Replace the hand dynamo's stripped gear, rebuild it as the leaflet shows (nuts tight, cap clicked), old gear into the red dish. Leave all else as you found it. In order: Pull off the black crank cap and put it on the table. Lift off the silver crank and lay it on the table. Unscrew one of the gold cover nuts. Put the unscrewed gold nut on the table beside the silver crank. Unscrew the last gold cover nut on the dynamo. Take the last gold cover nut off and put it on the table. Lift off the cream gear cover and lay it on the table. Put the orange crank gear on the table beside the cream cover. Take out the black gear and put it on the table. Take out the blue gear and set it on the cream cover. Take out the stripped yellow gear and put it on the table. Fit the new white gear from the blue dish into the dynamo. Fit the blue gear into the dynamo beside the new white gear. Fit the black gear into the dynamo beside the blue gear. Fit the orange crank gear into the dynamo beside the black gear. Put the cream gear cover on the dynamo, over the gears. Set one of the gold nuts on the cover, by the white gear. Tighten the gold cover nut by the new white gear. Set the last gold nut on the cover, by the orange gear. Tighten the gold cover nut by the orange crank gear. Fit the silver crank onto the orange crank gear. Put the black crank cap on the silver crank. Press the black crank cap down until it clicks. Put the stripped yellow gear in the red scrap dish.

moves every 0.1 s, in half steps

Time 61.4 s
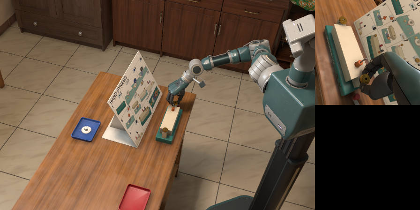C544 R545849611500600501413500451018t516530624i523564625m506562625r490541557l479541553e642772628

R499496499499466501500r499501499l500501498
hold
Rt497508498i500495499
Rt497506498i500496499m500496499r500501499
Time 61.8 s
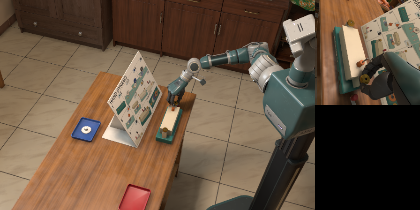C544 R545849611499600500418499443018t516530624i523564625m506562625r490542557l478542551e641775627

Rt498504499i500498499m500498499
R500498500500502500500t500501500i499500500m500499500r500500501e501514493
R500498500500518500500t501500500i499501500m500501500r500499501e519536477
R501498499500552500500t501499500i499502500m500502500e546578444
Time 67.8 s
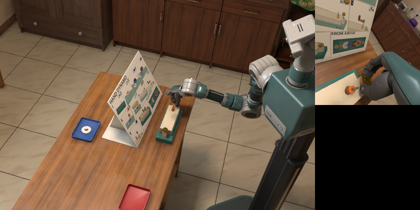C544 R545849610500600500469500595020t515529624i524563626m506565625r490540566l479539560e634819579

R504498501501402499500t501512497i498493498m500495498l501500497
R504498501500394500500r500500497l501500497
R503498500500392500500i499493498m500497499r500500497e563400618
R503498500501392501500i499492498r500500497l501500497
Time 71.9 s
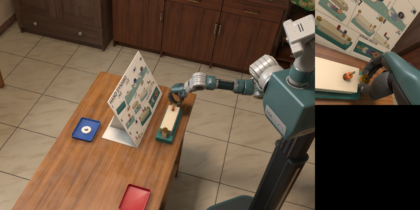C544 R546849611500600500413500549018t516530624i524564625m506563625r490540562l479540556e649806598

R501498499500396500500t499510497m500496498r500500497l500500498
R500498500500404500500i499494498r500500497l500500498
R500498500500412500500t499508497l500500498
R500498497500418500500r500501497l500501498e449382584
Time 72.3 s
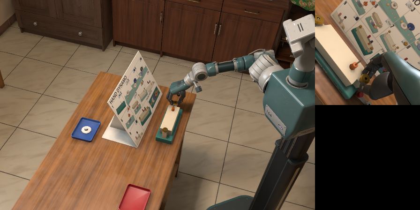C544 R546849611500600500401500484018t516531624i523565625m506563625r490540559l479540553e649781621

R500498500500424500500e445422553
R500498500500428500500e460490514
R500494500500448500500m500496499r500501499l500501499e481530491
R500490497499474501500
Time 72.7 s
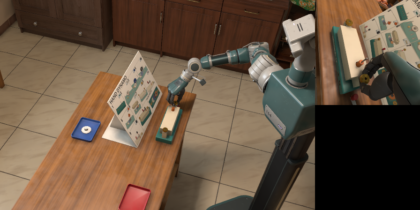C544 R545849611500600500416500445018t516531624i523564625m506563625r490541557l478541552e641774626

R501490499e498516493
R501492499t499509498r500501499l500500499e501510496
hold
hold
R501498499
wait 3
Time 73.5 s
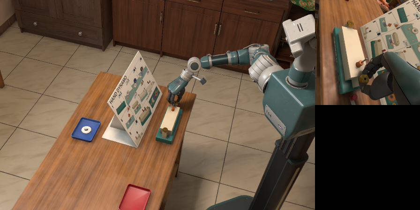C544 R545848611499600500418499443018t515531624i523564625m506563625r490542556l478542551e642777625

hold
Rt500504499i500497499m500498499e500508497
R501496499500508500500t500499500i500499500m500499500e508520488
R501496499500542500500i500501500m500501500e534558458
R503498497500576500500t500498500i500502500m500502500e552598420
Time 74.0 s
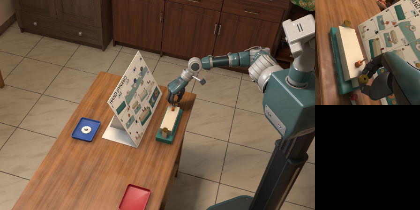C544 R545848611500600500412499453020t515530624i524566625m506564626r490542556l478542551e645782622

R504500496500598500500m500502500e546610401
R501502496500604500500
R499502499500608500500e500606380
R500504497500608500500i499500500e477598381
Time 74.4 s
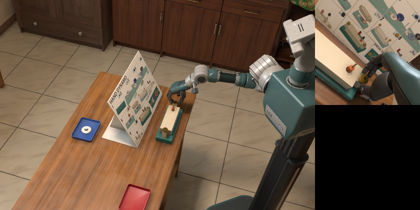C544 R546848611500600500401500514023t515529624i524567625m506566626r490542556l478542551e651804599

R500502497500608500500m500501500r500500501
R498502496501608499500t500499500r500498502l500499501e437564412
R498502496500608500500i500499500r500498503e424544441
R499502499501606499500t500499500l500499501e416530461
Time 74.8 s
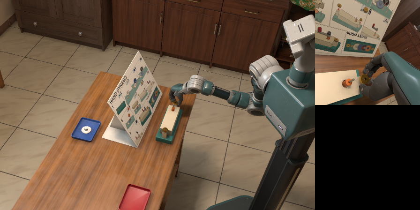C544 R546848610499600499448500585024t515528624i523567625m506567626r490541558l478541551e640818580

R500500497501574499500t500499500r500500502l501499505
R500498497r500500502
R503500497501506499500
R503500500i500501500r500500502
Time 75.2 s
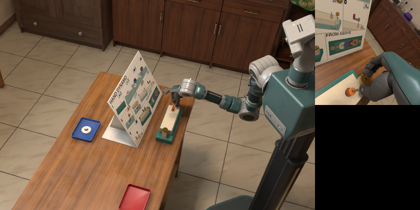C544 R545849610500600500478500598025t515527624i523566625m506567626r490540560l478540556e631821576

Rr500500502l500500502
Rt500499500l501499502
Rr500500502l500499502
Rt500503500i500496500m500495499r500500504l500500502
R501500499500498500500m500494499
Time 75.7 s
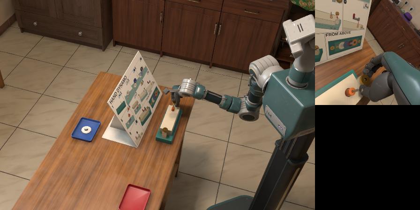C544 R545849610500600500478500598025t515527624i523567625m506566626r490540564l478539559e631821576

R501500499500496500500t500504500i500496500
Rt500499500i501500500m500501500
R501498499500482500500t500504499i500499499m500499499r500500499l501500499
R500498500500442500500t501509498i500497499m500497499r500500497l501500497e553474555
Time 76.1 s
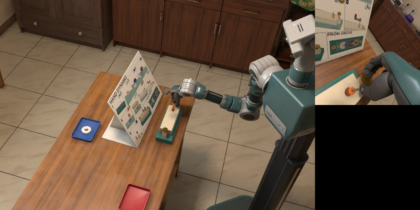C544 R545849610500600500476500597021t515528624i524564625m506563625r490540566l478539560e633820577

R500498500500408500500t501511497i499495498m500495498
R503498500500394500500i499496499r500500497l501500497e582428606
R503498500501392501500t499510497i499496499m500495498r500500497l500500498
R501498499501392501500l500500498
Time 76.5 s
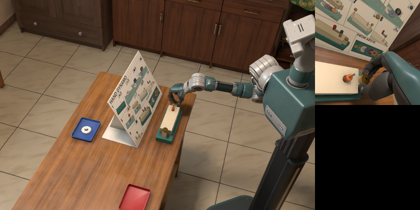C544 R545849610500600500417500555018t517530624i523563625m506562625r491540562l479539556e648807597

R501498499500396500500t498509498r499500497l500500498
R500498500500404500500l500501498
R500498500500410500500r500501497l500501498
R500498500500416500500e451388583
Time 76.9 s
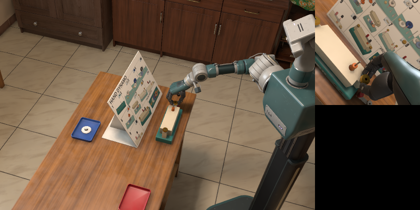C544 R546849611500600501401500488018t516530624i523563625m506562625r490540559l479540553e648781621

R499498501500422500500r500501498l500501498e449440546
R499498501500430500500e461494513
R499494499500454500500
R499490499t498509497r500501499l500501499e493518493
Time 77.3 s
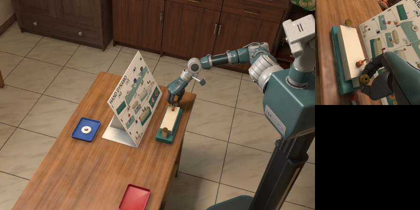C544 R545848611500600500417500444018t516530624i523563625m506562625r490541557l478541552e641775626

hold
Rt498507498i500496499m500496499r500501499
Rt498508498m500495498r499501499
Rt498505499i500497500m500496499
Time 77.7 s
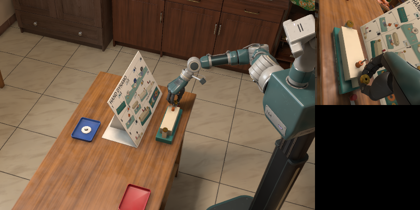C544 R545847611500600500418500443018t515530624i524563625m506563625r490542556l478542551e641776626

R501496499t499505499
R501484499e504512493
R503474503500506500500e516528482
R512478514499534501500e542560454
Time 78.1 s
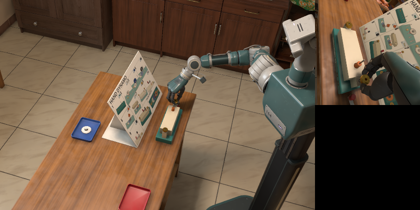C544 R545845611500600500417500444018t514530624i524563625m506563625r489543556l478542551e643779624

R524492525500566500500e564576431
R534508534500592500500t501507498e566576420
R534522540500604500500m500495498e556576410
R534542543500608500500t501509498i499497499e534590393
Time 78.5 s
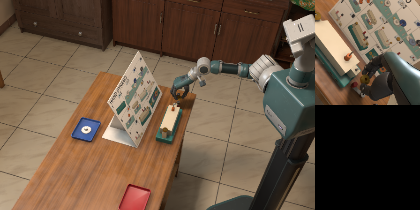C544 R551846618500600500400500500018t514530624i524563625m506563625r489543556l478542551e656794608

R534556543500610500500i499496498m500494497e511590385
R534562543500610500500t501509498e490578396
R533562538501604501500e480550433
R525560532503584500500t501510497e479526473
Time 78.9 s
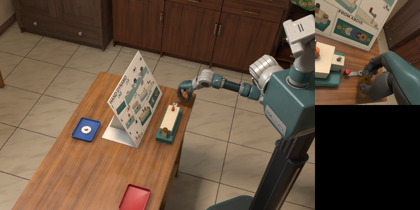C544 R559858627500600499429500571018t515530624i524563625m507562625r489543556l478542551e656810587

R519556523503560500500e480512495
R509544514501532499500e483506501
R503530503
R500514497
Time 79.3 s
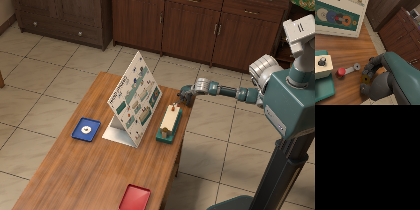C544 R561868631500600500452500588018t515530624i524563625m507562625r489543556l478542551e653812586

R500504497
R500502497500500500500
hold
Rt500507499i499497500m499496499
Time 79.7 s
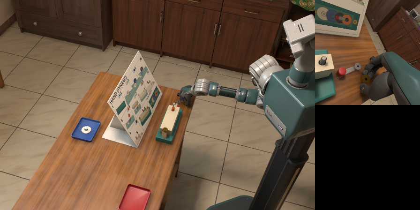C544 R561868631500600500452500588018t515530624i524563625m507562625r489543556l478542551e653812586

R501502499500500500500t500502500i500499500m500499500
Rt500499500i500501500m500501500
Rt500499500m501501500
R500500497t500498500i500502500m500502500
Rt500497500i500503500m500502500
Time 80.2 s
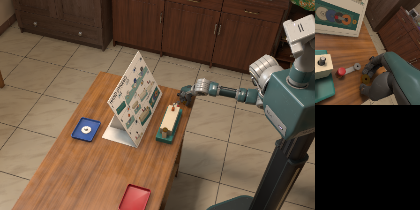C544 R561868631500600500452500588022t515528624i524565625m507564625r489543556l478542551e653812586

R500496497t500496500i500503500m500503500
R500476494i500501500
R498454490i500501500m500503500r500499502l500499501
R489438468i500501500r501497503l501498505
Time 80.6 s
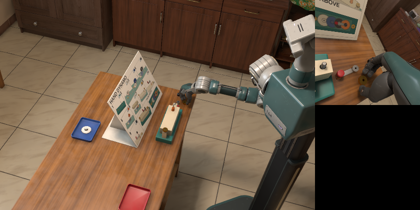C544 R561862630500600500452500588028t515525624i524567625m507567625r490542557l478542551e653811586

R477432443i500502500m500502500r500498506l500499503
R470430426r500499504l501498506e474510498
R469430422r500500503
R467430423r500500502
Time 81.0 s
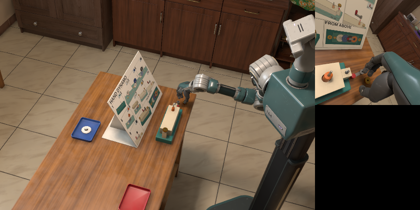C544 R555849617500600500452499588029t515525624i524569625m507569625r490540562l478539557e649813585

R469432422r500500502l500500502
R467438421r500500502
R466446416r500500502e437516494
R462468408500498500500r500500502l501500501
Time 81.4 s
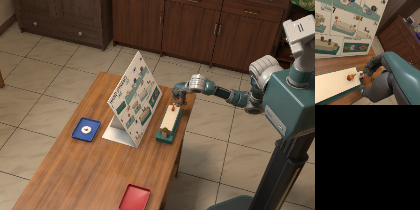C544 R547835598500600500452500588029t515525624i524569625m507569625r490540565l478539559e638817583

R461492404r500500502
R461512401
R459520403
R461522404
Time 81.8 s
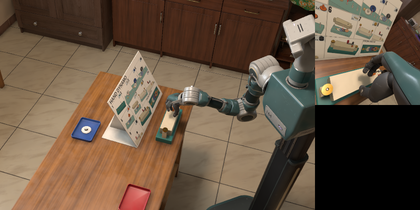C544 R538837578500600500451500587029t515525624i524569625m507569625r490540566l479539560e626821575

R464520409e453512457
R471516422
R478512441
R489506468
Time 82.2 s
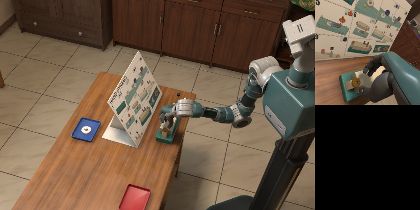C544 R532841563500600500451500587029t515525624i524569625m507569625r490540566l479539560e618823567

hold
hold
hold
hold
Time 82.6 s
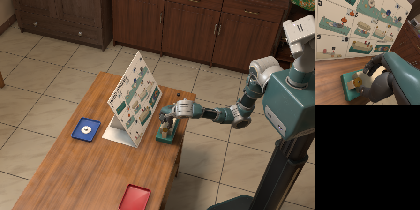C544 R532841563500600500451500587029t515525624i524569625m507569625r490540566l479539560e618824566

R501522496
R501542496
R503544497
R501530499e505496518
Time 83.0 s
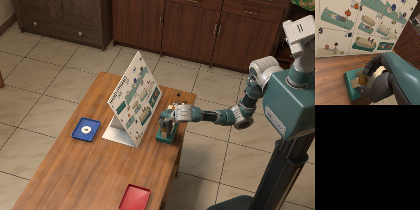C544 R532848562500600500451500587029t515525624i524569625m507569625r490540566l479539560e620824565

R501516499e499496521
hold
R503500500
hold
Rt500502500i500499500m500498500
R501498499500498500500t500504500i500496500m500496500
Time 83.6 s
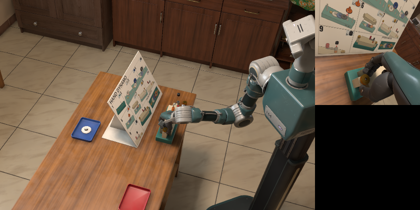C544 R532850562500600500451500587028t515526624i524568625m507568625r490540566l479539560e620823568

Rm500496500
R503498500500498500500t500503500i500496500m500496500
R503500500500496500500t500503500i500496500m500496500
Rt500503500i500496500m500496500
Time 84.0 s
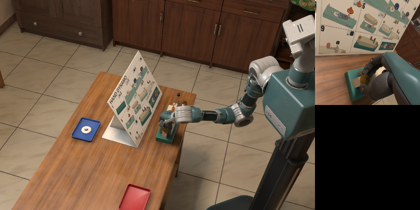C544 R532850562500600500449500586020t515529624i524564625m507563625r490540566l479539560e620823568

R501498499500490500500t500501500i499500500m500499500
R501498499500452500500t500508498i499498499m499497498r500500498l500500498
R503500500500412500500t501514496i499495498m499494497r500500497e541466609
R504498501500390500500l501500497
